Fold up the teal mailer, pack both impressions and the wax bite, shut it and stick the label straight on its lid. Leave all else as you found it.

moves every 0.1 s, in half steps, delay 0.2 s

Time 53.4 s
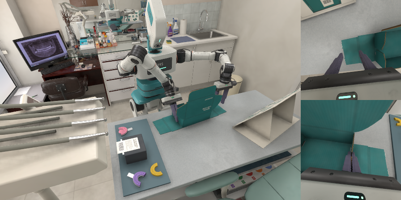C535 R536685444524577440407500463002e478575461 L612678477494600494407493464066e632617554

L499518498
hold
hold
L497506497
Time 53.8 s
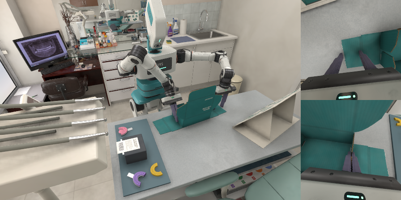C535 R536685444524577440407500463002e478575461 L613687478494600497407493463066e632619553

L492506494
L488506493
L483504490
L485500491
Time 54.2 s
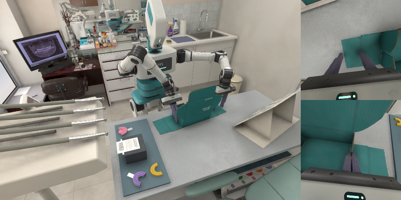C535 R536685444524577440407500463002e478575461 L613687478495600498407494463067e632619553

L492496494
L492486494
L490478494
L486470493
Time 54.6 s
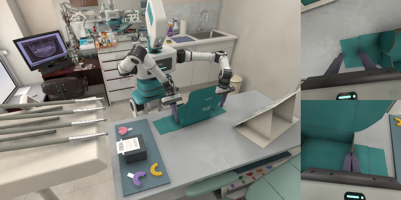C535 R536685444524577440407500463002e478575461 L611686478495600498407495463067e632619552

L481464491
L474460486
L469462485
L462466483
